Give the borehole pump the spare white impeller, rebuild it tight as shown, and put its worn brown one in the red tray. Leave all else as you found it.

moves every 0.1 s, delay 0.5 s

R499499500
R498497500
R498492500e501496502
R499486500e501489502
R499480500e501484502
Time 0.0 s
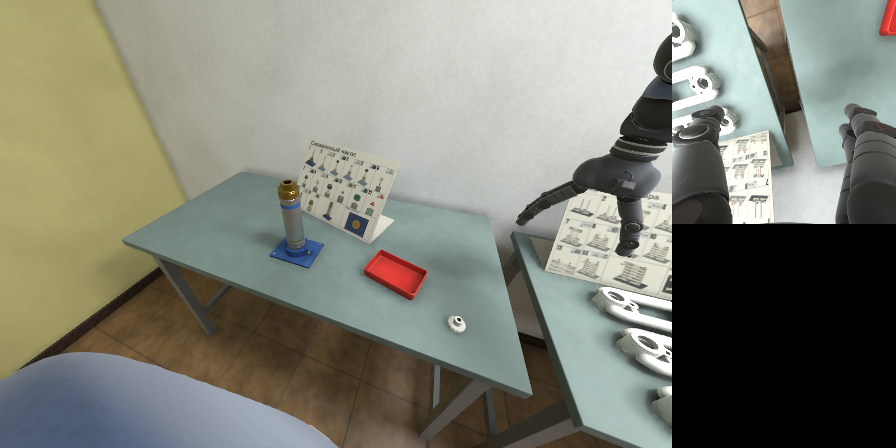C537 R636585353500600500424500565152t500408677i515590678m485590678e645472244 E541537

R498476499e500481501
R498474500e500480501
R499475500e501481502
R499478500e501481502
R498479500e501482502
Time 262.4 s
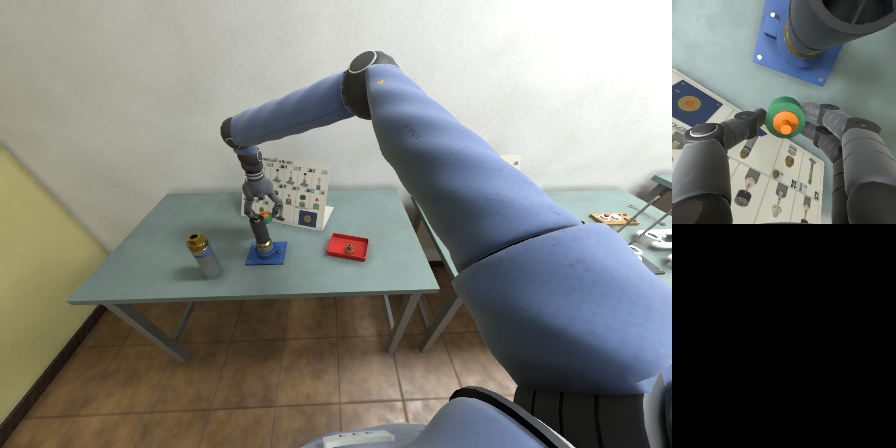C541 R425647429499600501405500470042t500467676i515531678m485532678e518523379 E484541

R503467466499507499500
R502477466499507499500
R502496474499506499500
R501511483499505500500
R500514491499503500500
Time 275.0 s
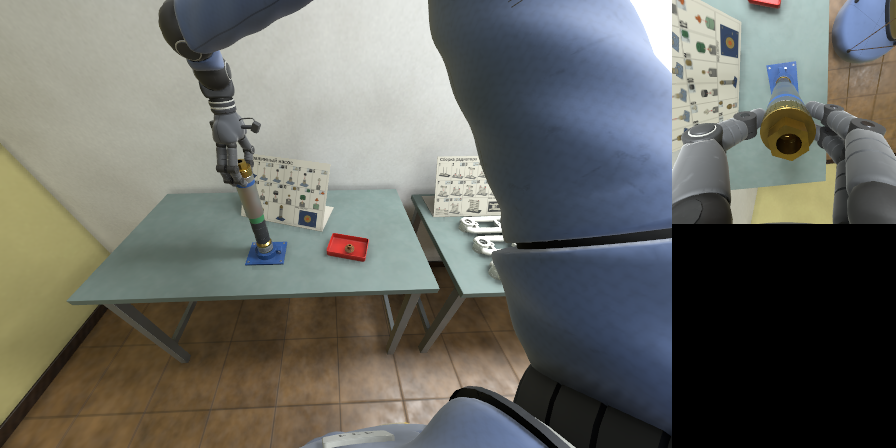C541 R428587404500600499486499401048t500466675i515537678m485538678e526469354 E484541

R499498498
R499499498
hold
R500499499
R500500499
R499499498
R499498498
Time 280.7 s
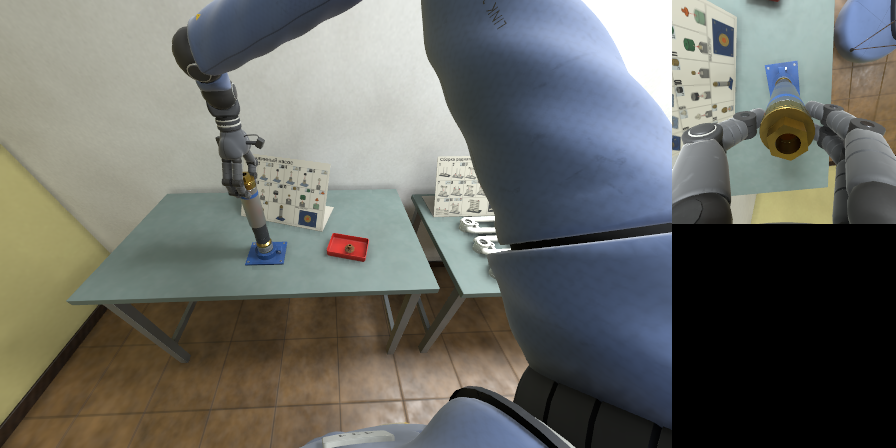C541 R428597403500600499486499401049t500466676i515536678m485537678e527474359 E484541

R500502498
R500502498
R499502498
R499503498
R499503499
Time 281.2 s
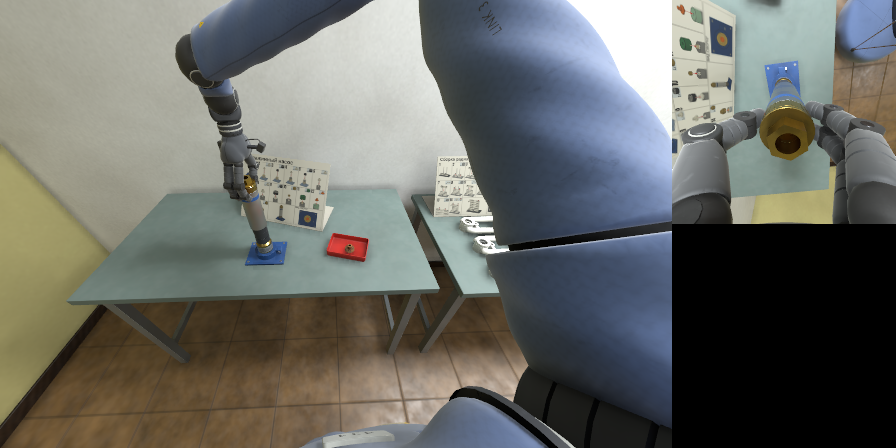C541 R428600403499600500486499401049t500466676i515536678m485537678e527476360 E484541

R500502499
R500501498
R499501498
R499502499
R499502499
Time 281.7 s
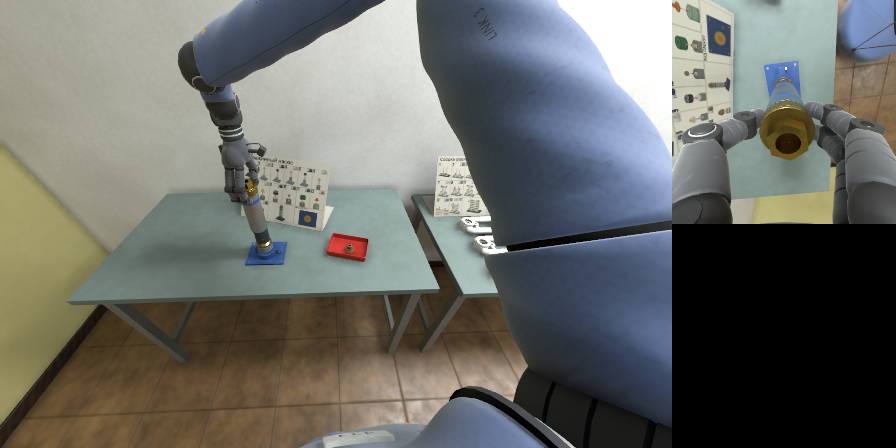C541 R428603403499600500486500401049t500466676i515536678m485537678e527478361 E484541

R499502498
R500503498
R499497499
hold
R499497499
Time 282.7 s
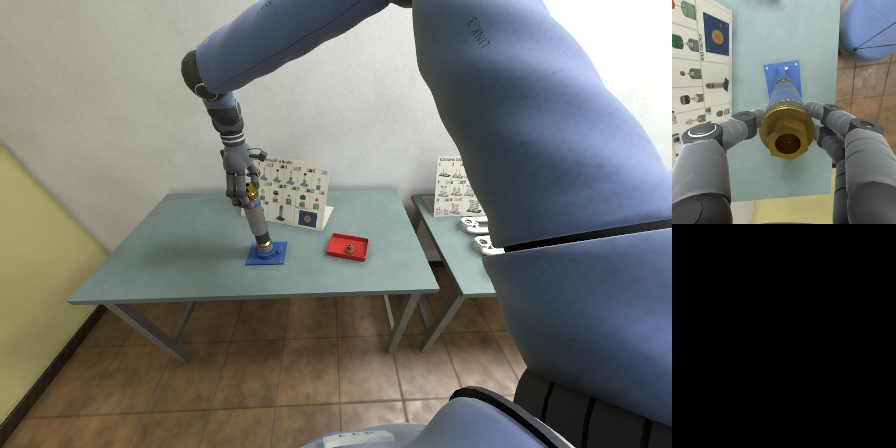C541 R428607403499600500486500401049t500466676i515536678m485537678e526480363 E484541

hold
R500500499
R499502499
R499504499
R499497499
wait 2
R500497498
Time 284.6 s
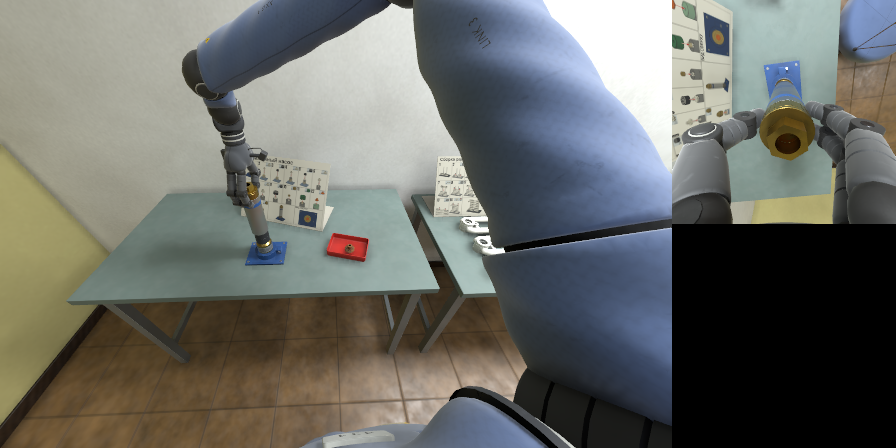C541 R428607403500600500486499401049t500466676i515536678m485537678e527480363 E484541

R500501499
R499502499
R499502498
R499502498
R499502498
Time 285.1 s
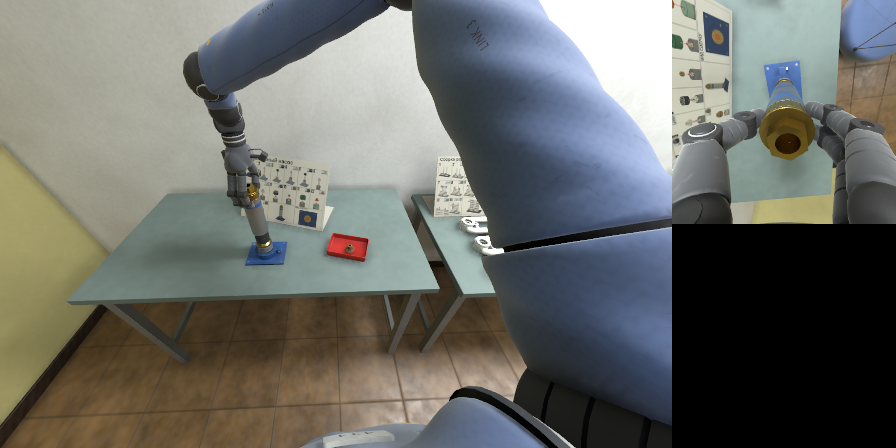C541 R428608404499600499486499401049t500466676i515536678m485537678e526481363 E484541

R499502498
R499501498
R500501498
R500502498
R499502499
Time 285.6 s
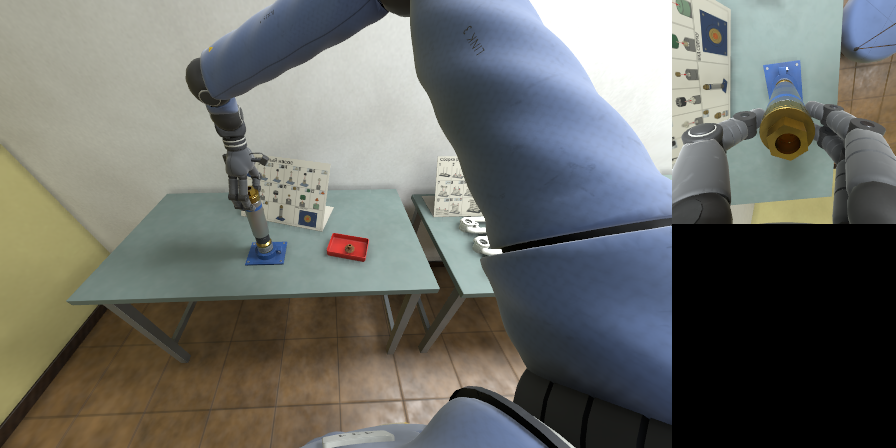C541 R428611404499600499486499401049t500466676i515536678m485537678e526482364 E484541

R499502499
R499502499
R500502498
R500502498
R499502499
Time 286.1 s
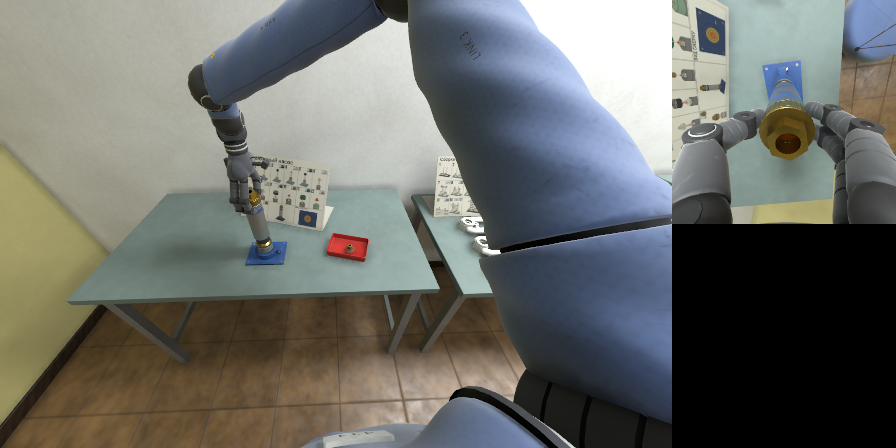C541 R428613403500600500486499401049t500466676i515536678m485537678e526484365 E484541

R499501499
R499501499
R499502498
R499502498
R500502498
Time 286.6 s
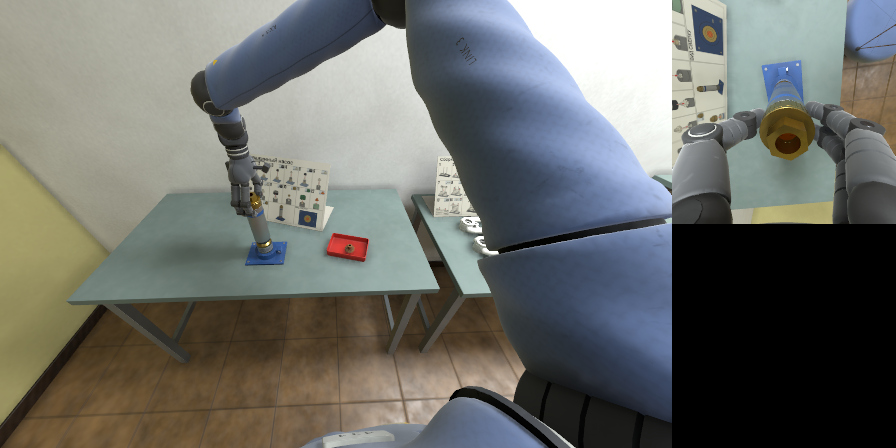C541 R428616403499600499486499401049t500466676i515536678m485537678e526486366 E484541

R500502499
R499502499
R499502499e495504501
R499501498e496503501
R500499498e497503501
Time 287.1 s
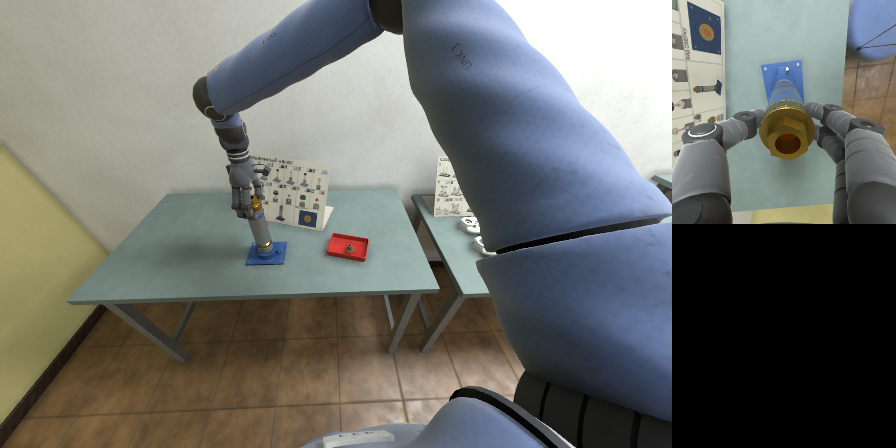C541 R428619403499600499486499401049t500466676i515536678m485537678e525487367 E484541

Re497504501
hold
hold
R500498498500521500500
R500498498500543500500e508520513
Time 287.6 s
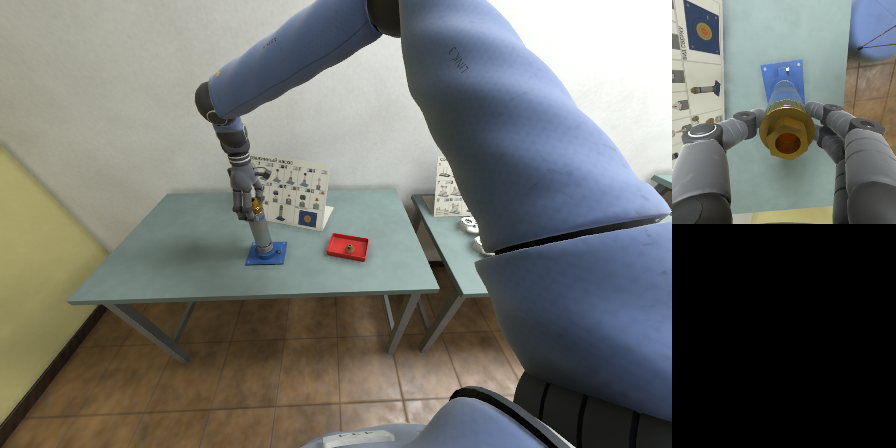C541 R428622403499600500486499401049t500466676i515536678m485537678e525489367 E484541

R501498498500551500500
R500499497500551500500e507521512
R500498497500550500500
R500498497500548500500e505520510
R500498497500549500500
R500498497500549500500e503518508
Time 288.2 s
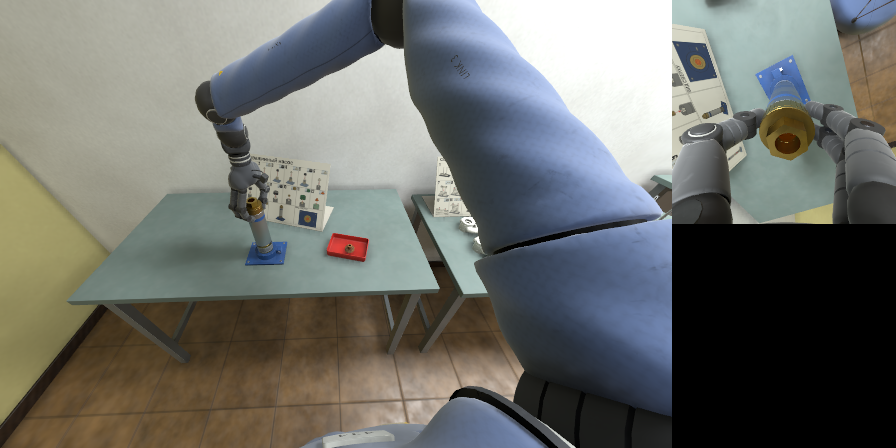C541 R428622403499600500447499415049t500466676i515536678m485537678e527492370 E484541

R499498497500548500500
R499498497500549500500
R499498498500549500500e500518507
R499498498500548500500
R499498498500545500500e499515505
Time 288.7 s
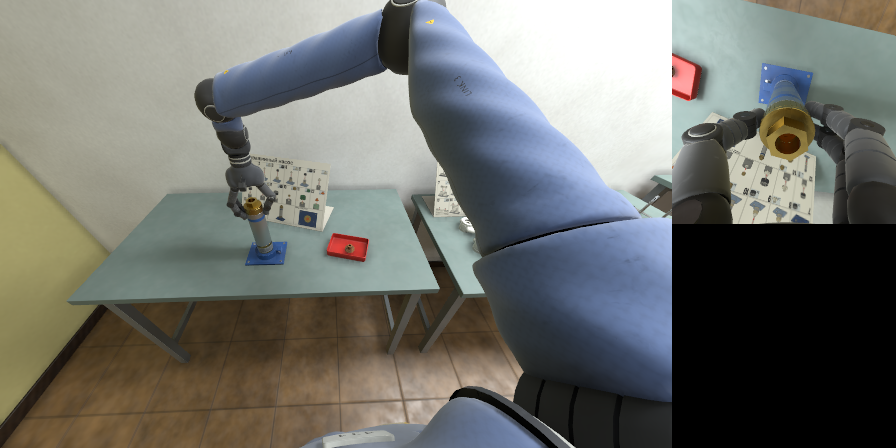C541 R429622402499600501400499493048t500466676i515536678m485537678e532502375 E484541

R500498498500528500500
hold
R500498498500501500500
hold
R500497499
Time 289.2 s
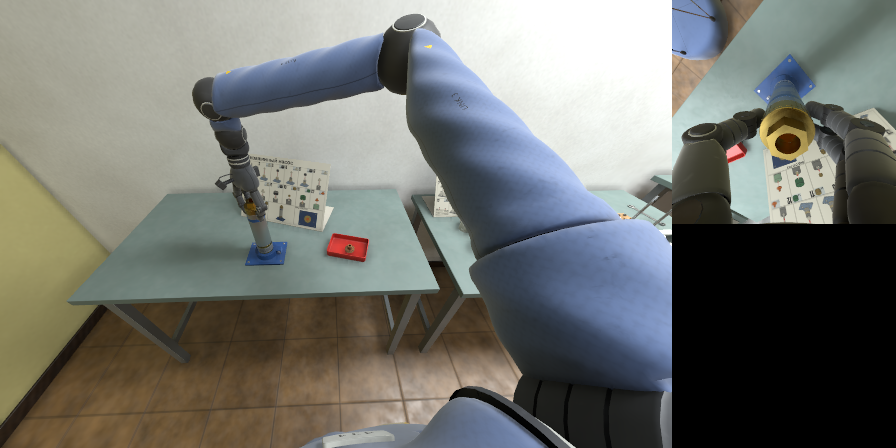C541 R428622402499600501434499575048t500466676i515536678m485537678e533511379 E484541

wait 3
R500497499500499500500t500527491i500477494m500475493e496498499
R500500499500498499500t500512497i500490498m500489498e494494497
Rt500499500i500501500m500501500e494492496
R500500499500496500500t500498500i500502500m500502500e495491496
R500499500499479500500t500497500i500503500m500503500e496489495
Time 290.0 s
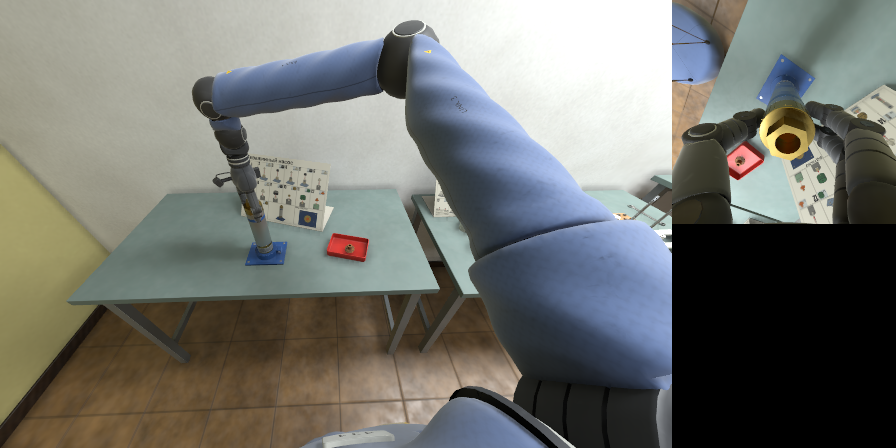C541 R428622402499600501447499585049t500466676i515536678m485537678e534513380 E484541

R501496500500460500500t500497500i500503500m500503500
R500496499500451500500t500494500i500503500m500504500
R499497499500450500500i500502500m500501500e492484493
R499498499500452500500
R499498499500456500500
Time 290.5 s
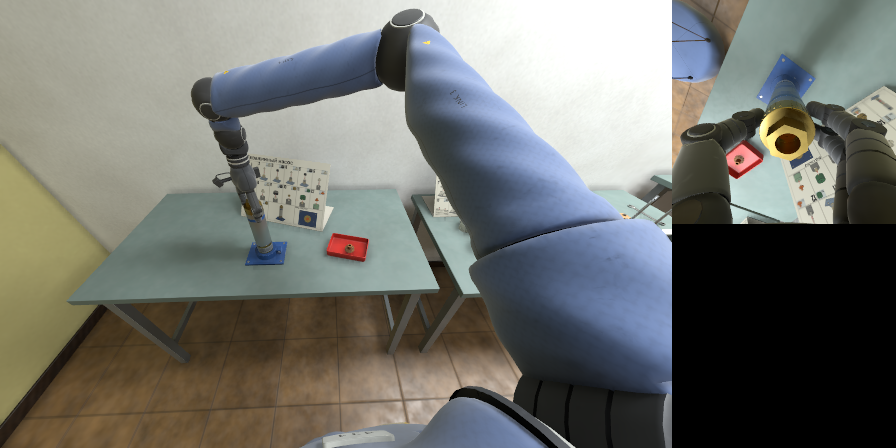C541 R428622402500600501445499583053t500464676i515538678m485539678e532509378 E484541

R499499499500459500500
R500499500500458500500
R499499499500454500500
R499498499500451500500
R499498499500450500500e489485489
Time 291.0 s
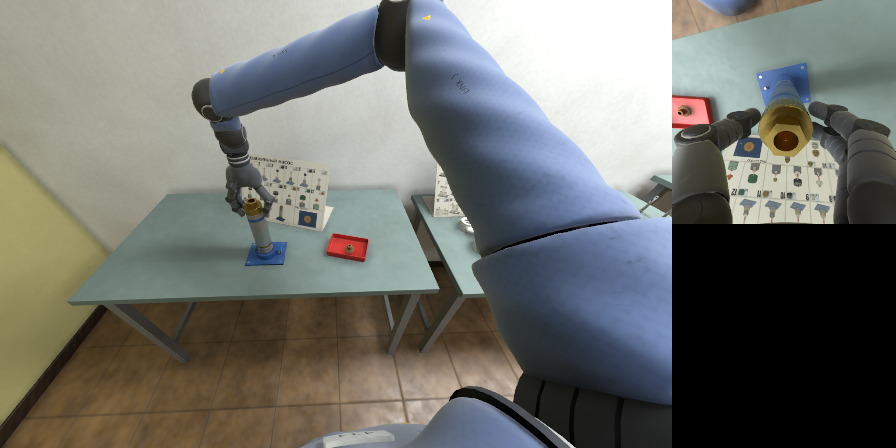C541 R428621402500600500401500513062t500457676i515542678m485542678e530500374 E484541

R498498499500449500500
R498499499500449500500
R498498499500449500500e487484488
R499499499500449500500
R499498499500449501500e486483486
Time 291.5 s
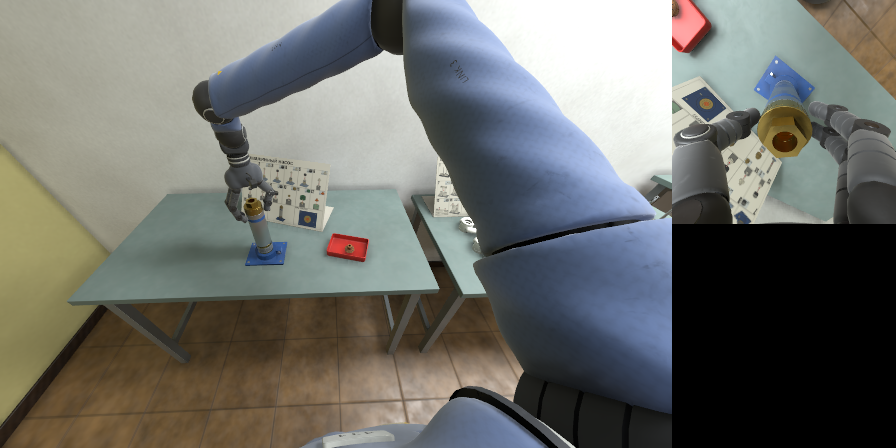C541 R428622403500600500425500434062t500457676i515542678m485542678e527494371 E484541

R499499498500449501500
R499498498500447500500
R499499498500446500500e483486483
R499499498500446501500
R499498498500449501500
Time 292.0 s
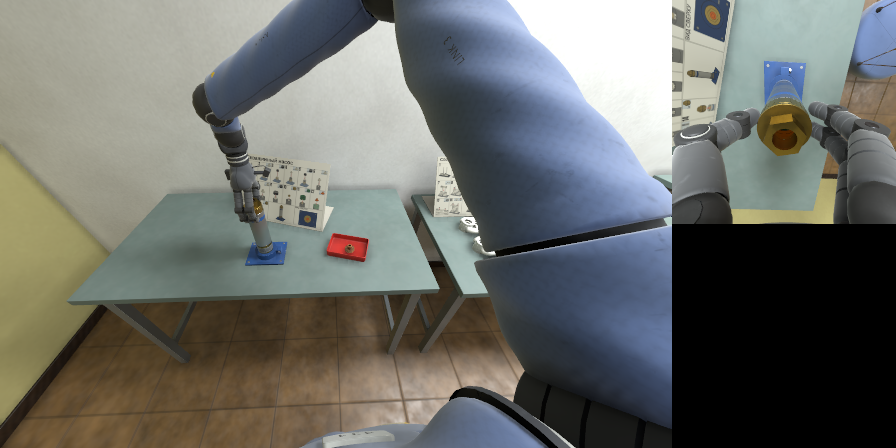C541 R428621403501600500513500401063t500457676i515542678m485542678e520483363 E484541

R499498498500451500500e482489484
R499499498500453500500
R499499498500453500500e492498495
R500499498500454500500e501503503
R501499499500453500500e501504504
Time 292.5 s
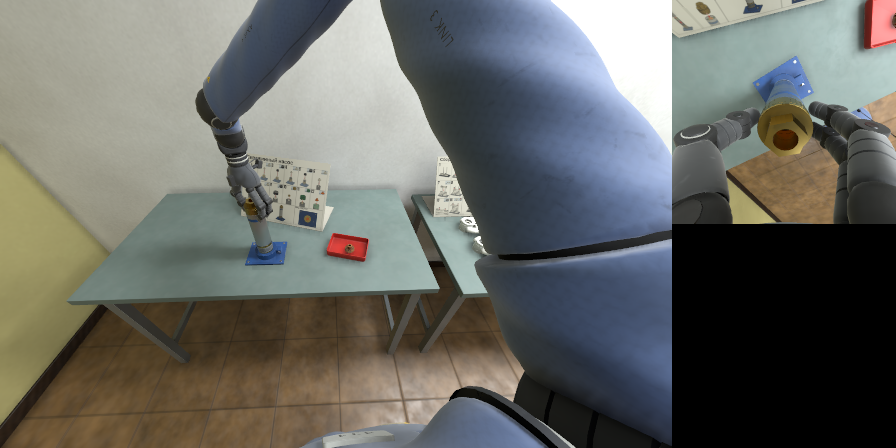C541 R427621403500600500591500458063t500457676i515542678m485542678e512473353 E484541

R500499499500453500500e500503502
R500498498500453500500e499503502
R500498498500453500500e499503502
R500499498500456500500e499503503
R500499499500472500500
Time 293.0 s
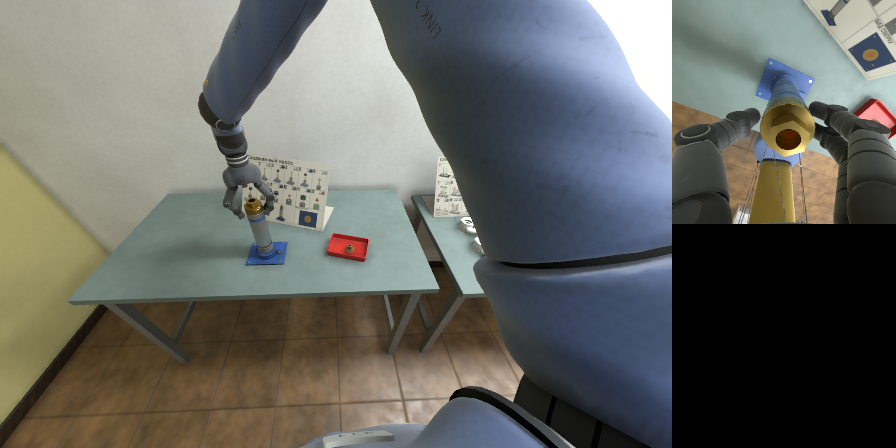C541 R428621402500600500588500547063t500457676i515542678m485542678e507469348 E484541

R499499499500489500500
hold
hold
R500499499t500503500i500497500m500497500e503508507
R500500500500500500500t500504500i500495500m500495500e505510510
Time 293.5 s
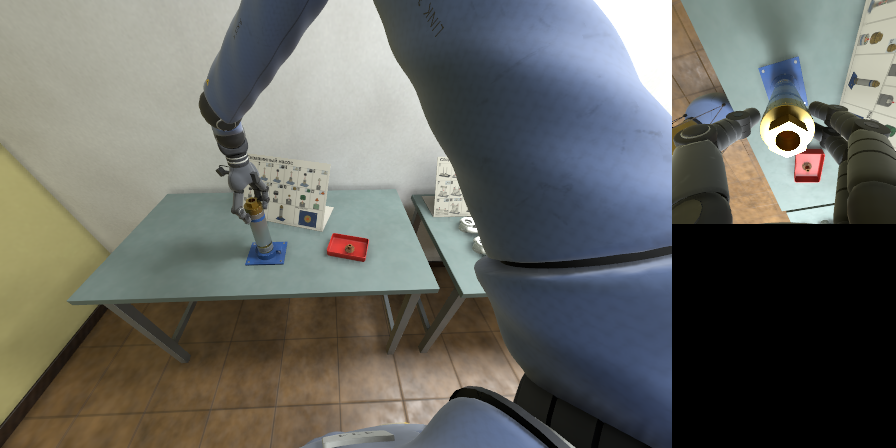C541 R428621402500600501520500598063t500457676i515542678m485542678e507469347 E484541

Rt500504500m500495500e502507507
Rt500504500i500495500m500495500
Rt500504500i500495500m500495500
R499498497500503500500t500499500i500499500m500499500e501507506
R499498498500520500500t500511498i500491498m500491498e510514515
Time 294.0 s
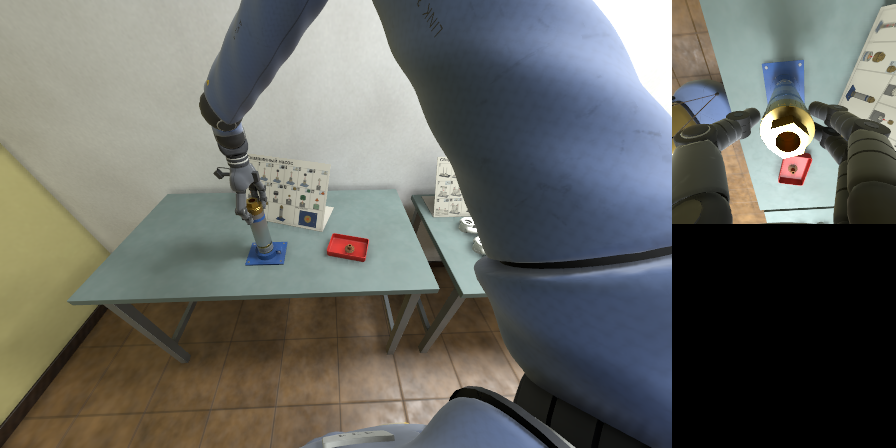C541 R428621402500600500510500599062t500457676i515541678m485541678e508469348 E484541

R499499499500539500500t500524493i500481495m500480495
R499499499500550500500t500533488i500473492m500472492
R499499498500553499500
R499499498500554499500t500533488i500473492m500472492
R499499498500554500500
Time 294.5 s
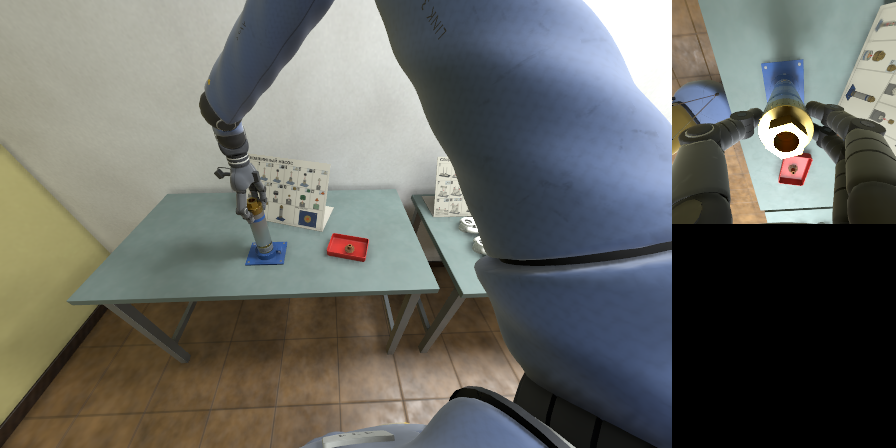C541 R428621402500600500516500599054t500461676i515538678m485538678e511471352 E484541

R500498499500553500500
R500498498500552500500e508521516
R500498498500552500500
R500498498500552500500
R500498498500552499500
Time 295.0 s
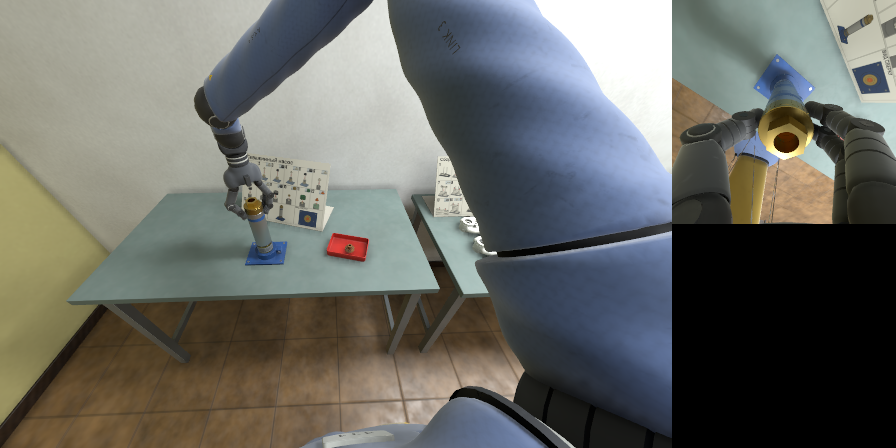C541 R427621402500600500585500553049t500465676i515535678m485536678e518479360 E484541

R500498498500551499500e503520511
R500498498500550500500
R500498498500547500500
R500498498500543499500e500513506
R500498498500541499500e498508503
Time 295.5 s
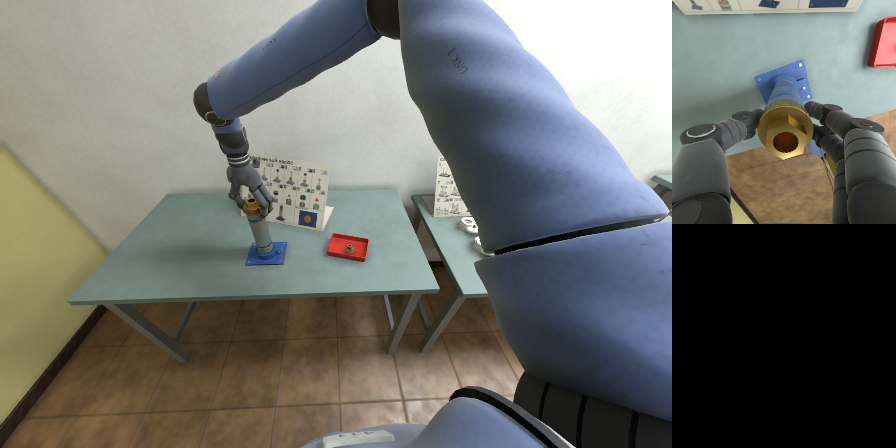C541 R428622403499600500590501457048t500464676i515535678m485535678e525490368 E484541

R500498498500544500500
R500498498500548500500
R500498498500549499500e501517507
R500498498500549499500
R500498498500549500500
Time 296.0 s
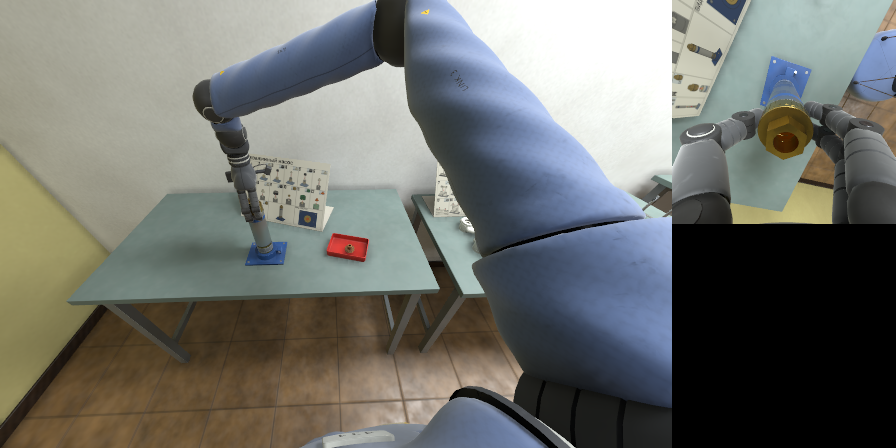C541 R428622403500600500520500402048t500464676i515535678m485535678e529499373 E484541

R500498498500549500500e503518507
R500498498500549499500
R500498497500549499500
R500498497501549500500e501515505
R500498498501548500500
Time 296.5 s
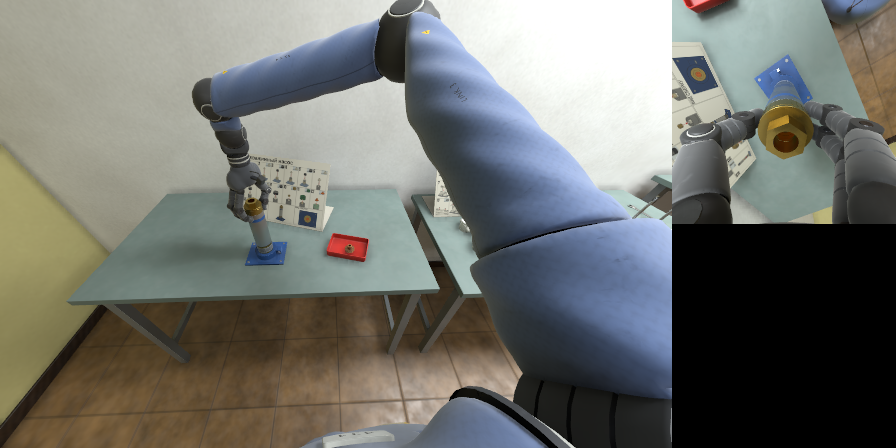C541 R428622403500600500437500423049t500464676i515535678m485535678e531507377 E484541

R500498498500548499500
R500498498500546499500e497513503
R500498498500544500500e497505501
R500498498500541500500
R500498498500527499500e497503500
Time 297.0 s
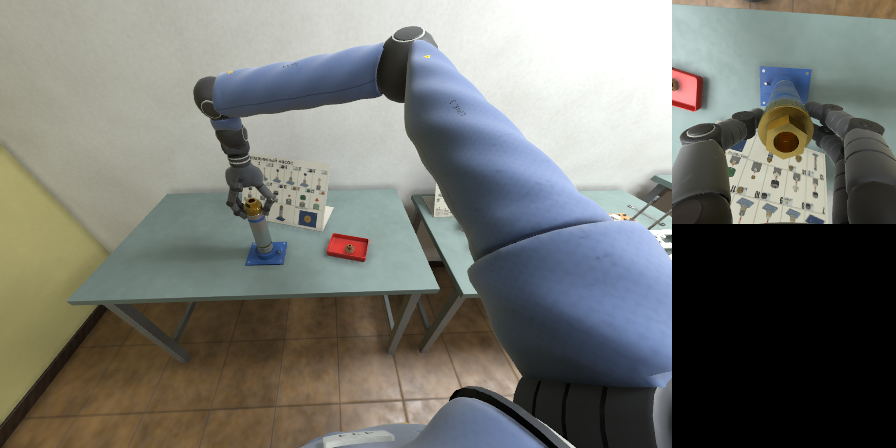C541 R428622402499600500400499506049t500464676i515535678m485535678e534515380 E484541

R500498498500511499500
hold
hold
R500499499500500500500
hold
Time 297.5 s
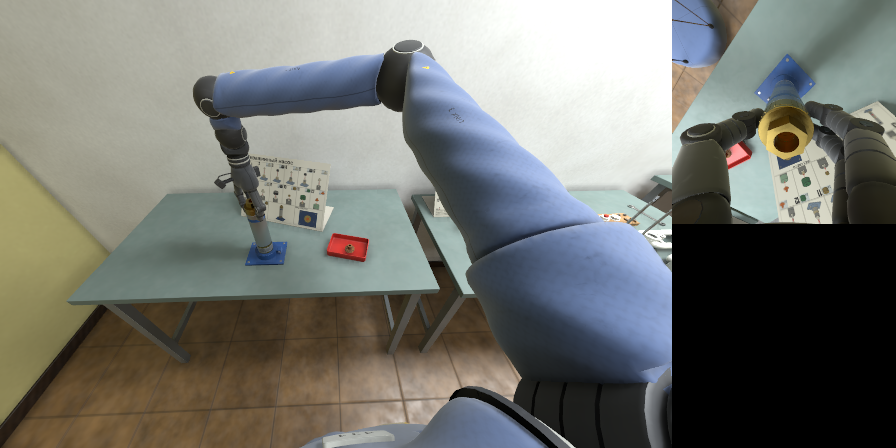C541 R428622402499600501439499579048t500465676i515535678m485536678e534520382 E484541

hold
hold
R499499499500500500500
hold
hold
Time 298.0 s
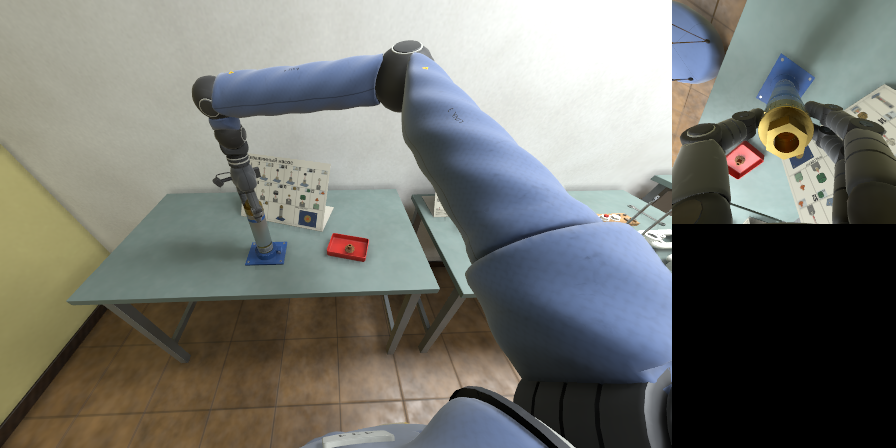C541 R428622402500600501448499585048t500464676i515535678m485536678e534520382 E484541

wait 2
R500498498500498500500t500519495i500485497m500484497e498497499
R501498498500497500500t500502500i500498500m500498500e497493498
Rt500499500i500501500m500501500e498496499
R500498498499496499500t500498500i500502500m500502500e496495498
R500498499499481499500t500497500i500503500m500503500e495488495
R500498499500465500500t500495500i500504500m500504500
R500497499500457500500t500495500m500504499e497487495
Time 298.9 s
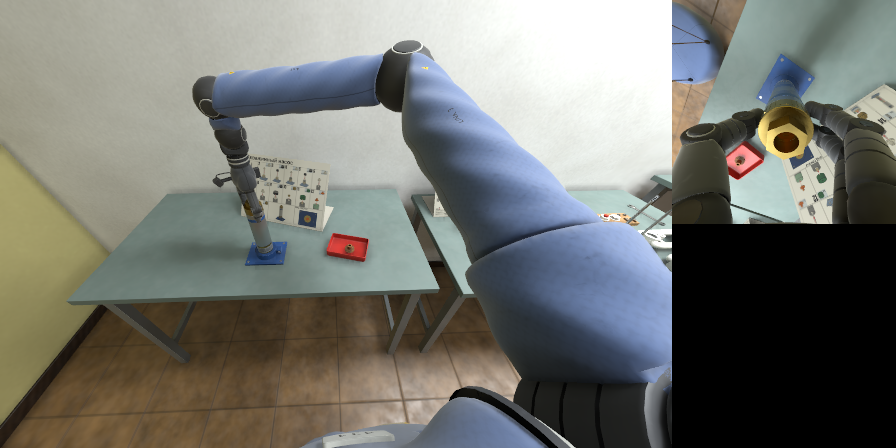C541 R428622402499600501447499585049t500464676i515535678m485536678e534519382 E484541

R500498499500453500500t500497500m500502499
R499498499500452500500e495487495
R499499500500452500500
R499498500500451500500e495484493
R499499499500451500500
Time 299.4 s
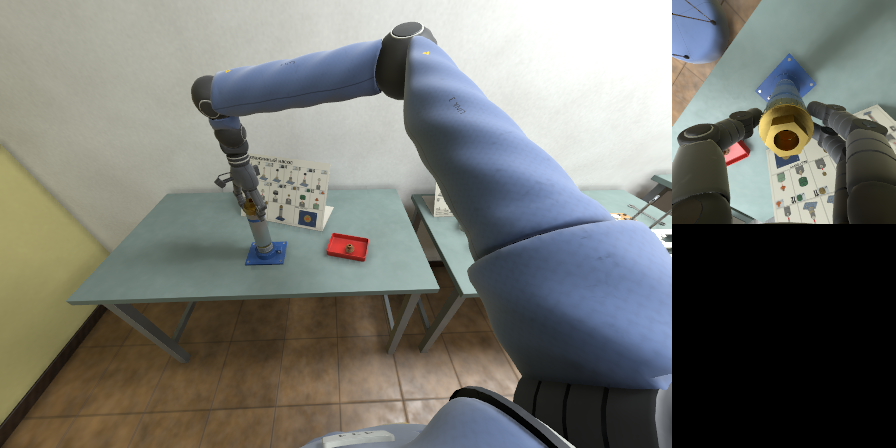C541 R428621402500600500425500566058t500460676i515540678m485540679e533513380 E484541

R499498499500451500500
R499499499499454500500e493487493
R499499500500457500500e495493496
R499498499500459500500
R499499499500457500500
